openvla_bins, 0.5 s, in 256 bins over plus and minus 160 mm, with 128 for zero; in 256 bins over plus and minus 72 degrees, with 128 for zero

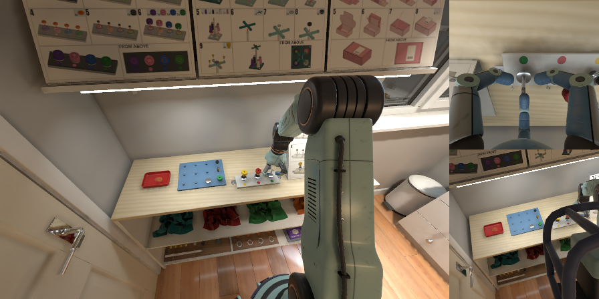R 233 117 798, 0 74 67, -93 -25 28, 37, tips 0 -27 132, 23 13 133, -23 13 132. Base. Head -25 42. Camera 666, 0 -74 -67

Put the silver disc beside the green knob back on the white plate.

104 101 100 128 128 128 67 128 128 128 128 128 128 128 128 128 128 128 128 128 128
